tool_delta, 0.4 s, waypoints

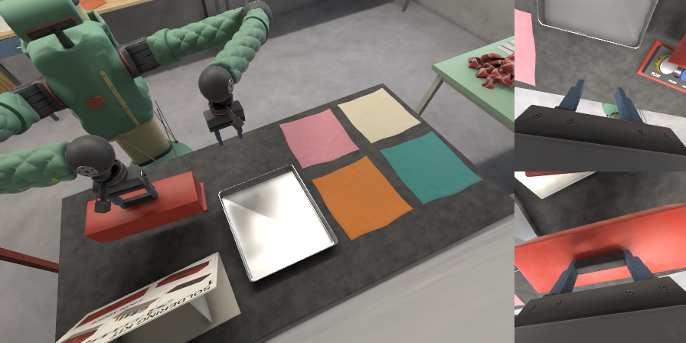R -382 596 301, 0 100 -1, -95 0 -30, 80. L -134 602 518, 0 100 0, -93 0 -37, 57. Base. Camera 805, -6 84 53, 100 8 0

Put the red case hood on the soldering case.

R440508502500499506490 L500500500 B500500500
